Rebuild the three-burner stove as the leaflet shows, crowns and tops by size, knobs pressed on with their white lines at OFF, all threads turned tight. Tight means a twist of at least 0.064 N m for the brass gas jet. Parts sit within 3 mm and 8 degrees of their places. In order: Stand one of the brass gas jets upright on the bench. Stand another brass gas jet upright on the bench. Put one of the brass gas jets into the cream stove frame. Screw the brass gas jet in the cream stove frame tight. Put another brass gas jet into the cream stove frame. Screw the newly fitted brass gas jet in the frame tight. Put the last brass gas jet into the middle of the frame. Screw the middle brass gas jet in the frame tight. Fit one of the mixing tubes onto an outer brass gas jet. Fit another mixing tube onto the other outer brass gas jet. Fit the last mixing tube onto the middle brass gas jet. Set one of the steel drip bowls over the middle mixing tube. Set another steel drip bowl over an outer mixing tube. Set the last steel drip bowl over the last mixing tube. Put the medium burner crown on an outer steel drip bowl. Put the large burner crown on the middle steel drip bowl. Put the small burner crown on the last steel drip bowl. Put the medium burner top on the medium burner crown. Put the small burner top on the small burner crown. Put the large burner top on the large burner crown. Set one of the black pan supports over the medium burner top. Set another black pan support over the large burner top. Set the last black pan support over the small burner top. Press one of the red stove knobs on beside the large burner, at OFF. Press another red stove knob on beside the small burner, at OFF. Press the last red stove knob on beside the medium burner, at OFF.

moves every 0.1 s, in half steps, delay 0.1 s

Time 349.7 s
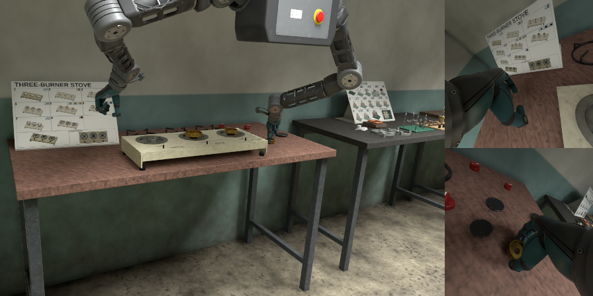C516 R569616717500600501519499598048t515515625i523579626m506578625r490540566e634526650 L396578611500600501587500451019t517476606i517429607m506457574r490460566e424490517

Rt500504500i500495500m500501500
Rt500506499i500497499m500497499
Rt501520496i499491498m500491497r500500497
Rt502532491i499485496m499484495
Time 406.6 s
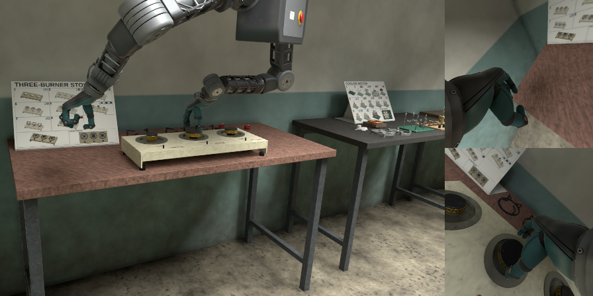C516 R475592655499600504437496578086t515496624i524597626m506597625r490540566e568537683 L386578555500600501600500495019t517476606i517429607m506457574r490460566e455490483

hold
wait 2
Rm500499500
Rt500498500i498503500m499486498
Rt500495499i495506499m499460483
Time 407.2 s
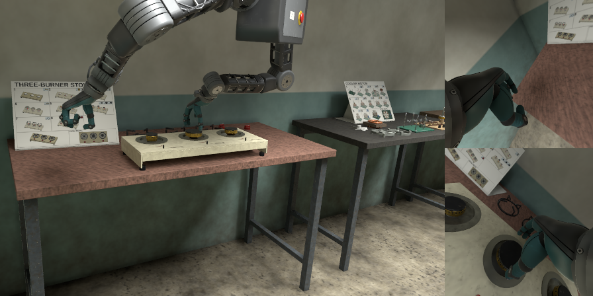C516 R475590655499600504437496578086t515496624i524597626m506596625r490540566e568537683 L386578555500600501600500495019t517476606i517429607m506457574r490460566e455490483

Rt500493499i493507498m500453464
Rt500493499i493505498m501463453
Ri496503499
hold
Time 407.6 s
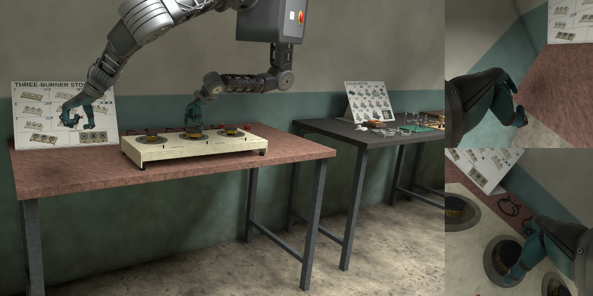C516 R475590655499600504437496578072t515488623i516605624m506545584r490540566e568537683 L386578555500600501600500495019t517476606i517429607m506457574r490460566e455490483

Rm500499495
hold
R510500513500504500500t500517502i500488502e503494510
R526504533500512500500e518488518
R547508559500522500500i500487501e539482526
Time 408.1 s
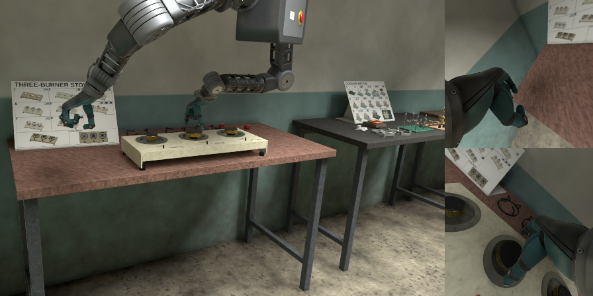C516 R475590656499600504438497578068t515490624i515603624m506543574r490540566e568537684 L386578555500600501600500495019t517476606i517429607m506457574r490460566e455490483

R564512579498530498500t500509500i500489500e554476530
R567514593498534500500t500507500i500489500e558470533
R562514601498538500500t500504500i500496500m500500499e552466532
R551514607500538500500i500498500m500501500e541468527
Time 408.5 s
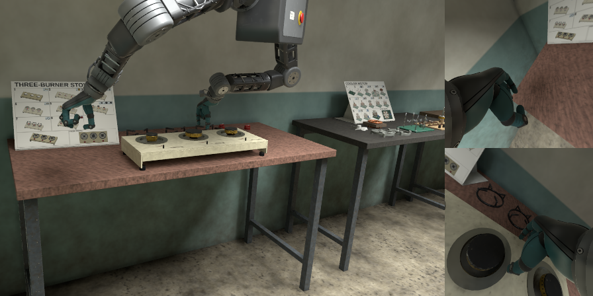C516 R486592670500600503453498588042t515508625i515586626m506543574r490540566e578532690 L387578555500600501600500495019t517476606i517429607m506457574r490460566e455490483

R541514610500540500500t500502500i500496500e529474525
R529516613500540500500t500510499i500488499m500500498r500500498e517480522
R518516617498540500500t500500499i500498500m500499500r499500500
R502514619498540500500t500499500i500503500r500500501
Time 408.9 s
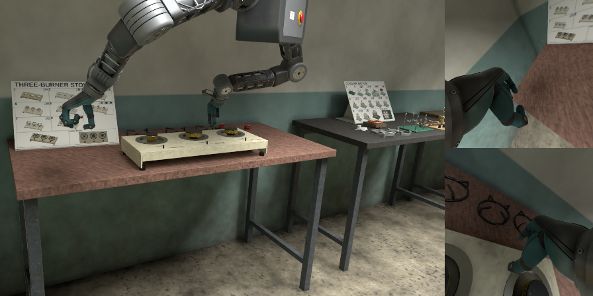C516 R495595692500600502479498598036t515512625i515580626m506544574r490540565e585526695 L387578555500600501600500495019t517476606i517429607m506457574r490460566e455490483

R489514616498540500500t500496500m500500501
R479512613500538500500
R471512614500536502500e447512510
R468510602500532502500
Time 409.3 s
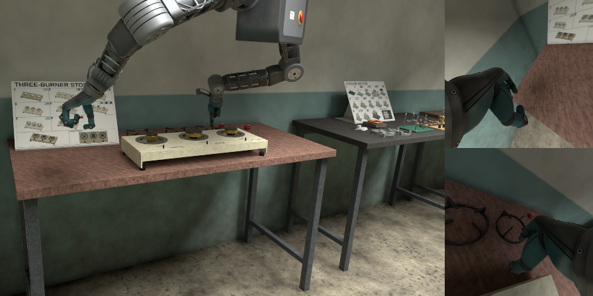C516 R494598715500600500506500600037t515511624i515583626m506543574r490540566e581527697 L387578555499600501600501495019t517476606i517429607m506457574r490460566e455490483

R470508584500526502500
R480506553500516500500
R491504523
hold
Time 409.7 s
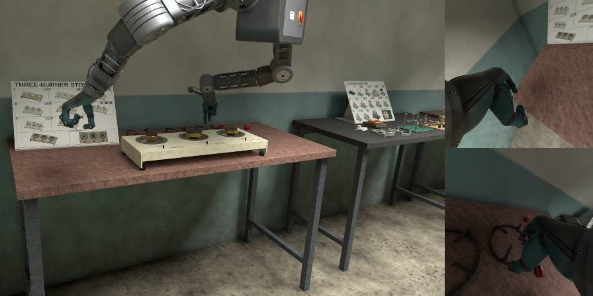C516 R488600732499600500525501597037t515511624i515583626m506543574r490540566e571529698 L386578555499600501600501495019t517476606i517429607m506457574r490460566e455490483

R500500500
hold
hold
R500500500500502500500
R500510500
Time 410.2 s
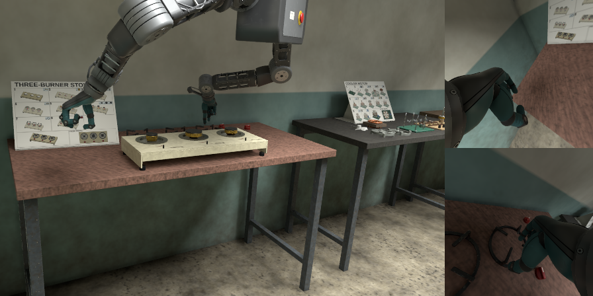C516 R488600733499600500525500597037t515511624i515583626m506543574r490540566e570529698 L386578555500600501600500495019t517476606i517429607m506457574r490460566e455490483

R498526500
R498538500502500500500
R498542500
R498538502
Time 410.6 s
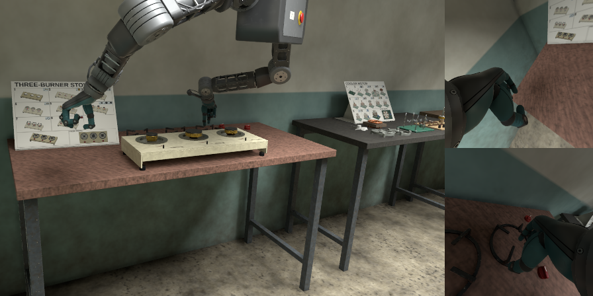C516 R487604733499600500526500597037t515511624i515583626m506543574r490540566e568530697 L386578555500600501600500495019t517476606i517429607m506457574r490460566e455490483

R500534502
R500524500
R500514500
hold
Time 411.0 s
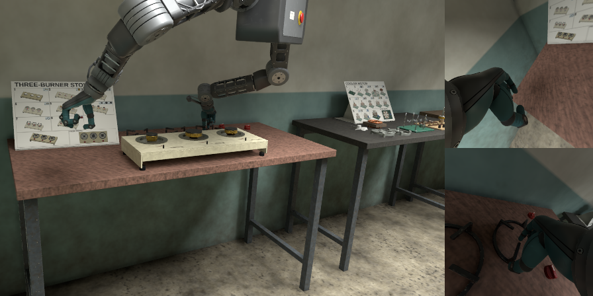C516 R487611734500600501526499597037t515511624i515583626m506543574r490540566e566532695 L386578555500600501600501495019t517476606i517429607m506457574r490460566e455490483

hold
Rt500513500i500488500
hold
Rt500512500i500488500
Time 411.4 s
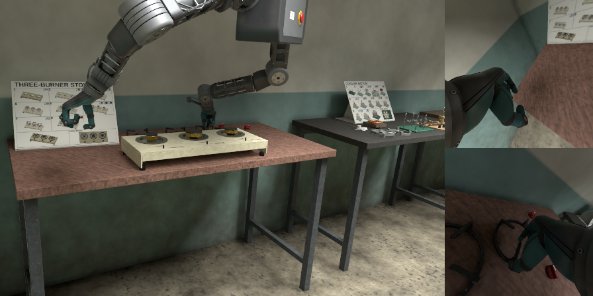C516 R487612734499600501526499597029t515516625i515577626m506543574r490540566e566532695 L386578555500600501600500495019t517476606i517429607m506457574r490460566e455490483

Rt500503499i500496499r500500499
Rt501514497i502485497m500500498r500500497
Rt502524494i503476493m500500497
R500484500t502528492i503474492m500500497r500500497
R500456500t502530492i503471491m500500497r500500497e514488516
R500424496m500500497r500500497e521482524
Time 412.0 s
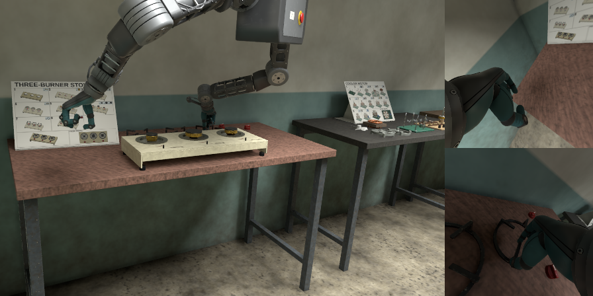C516 R487611733499600501526499597024t515520624i515573625m506543571r490540563e566532695 L386578555500600501600500495019t517476606i517429607m506457574r490460566e455490483

R497400492m500500497r500500497e523480523
R493398477500496500500m500500497r500500497e520484518
R485416459500486500500e514488514
R479444440500474498500m500500497r500501497e509494507
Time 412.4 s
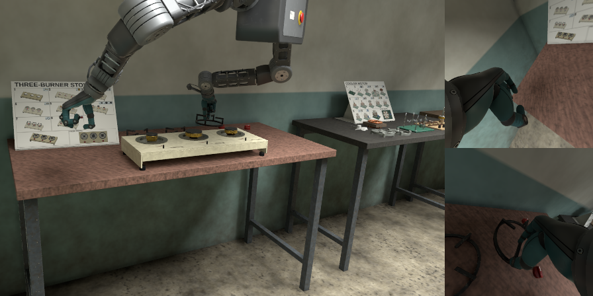C516 R486592730499600501524500597024t515520624i514573625m506544567r490540559e571528700 L386578555500600501600500495019t517476606i517429607m506457574r490460566e455490483

R473470423500466498500e504498500
R469484409502462500500m500500497e502502496
R470492403502460500500m500501498r500501499
R477496406500460500500
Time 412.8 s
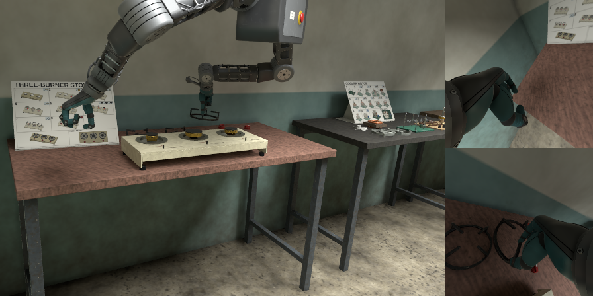C516 R482586717499600500504500600024t515520624i514573625m506544565r490541557e572527700 L386578555500600501600500495019t517476606i517429607m506457574r490460566e455490483

R486496415500460500500
R497496426500460500500m500501499r499501499
R506496431500460500500
R515498436500460500500
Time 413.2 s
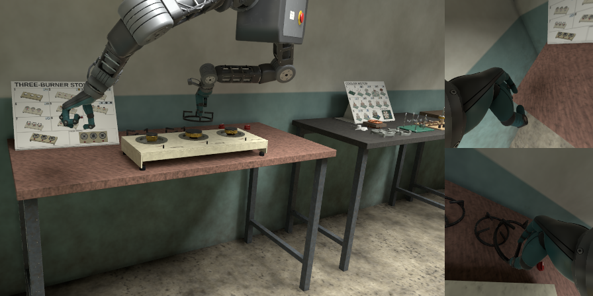C516 R479586699500600501477499597024t515520624i514573625m506545563r490542556e573528699 L387578555500600501600500495019t517476606i517429607m506457574r490460566e455490483

R523498437500460500500e528478519
R532496444500460500500
R538496449500460500500
R547498456500460500500
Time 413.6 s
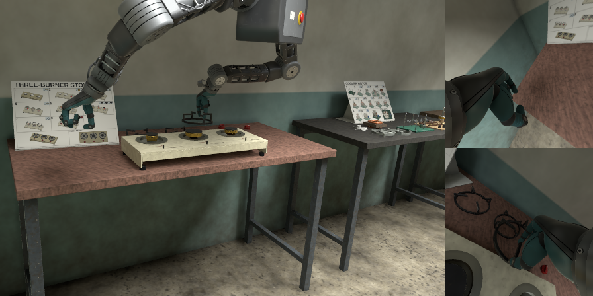C516 R483585687500600500451499587025t515520624i514573625m506545562r489543555e579524702 L386578555500600501600500495019t517476606i517429607m506457574r490460566e455490483

R554498461500460502500
R559496467500460502500
R565496472500460500500
R576496479500460500500
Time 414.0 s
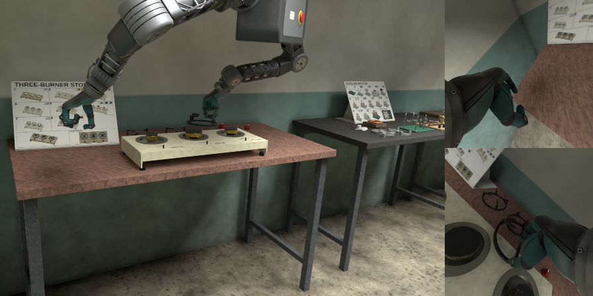C516 R494585678499600500428499570025t515520624i514573625m506545562r489543555e588515708 L387578555500600501600500495019t517476606i517429607m506457574r490460566e455490483

R591496485500462500500t501529491e534400552
R602496490500462500500e526388553
R606498494500460500500e518384548
R598498496500462500500e505394542
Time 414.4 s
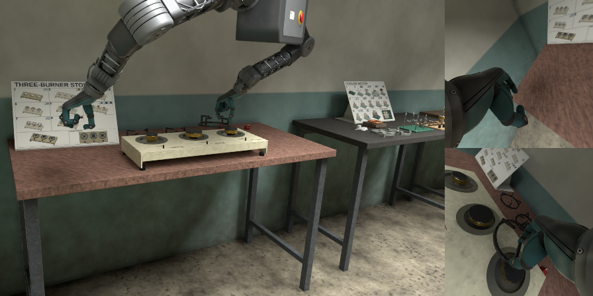C516 R513584675500600500411500545024t514520624i514574625m506545562r489543555e596490720 L387578555500600501600500495019t517476606i517429607m506457574r490460566e455490483

R584498498500468502500
R556496499500480502500
R528498499500490500500
hold
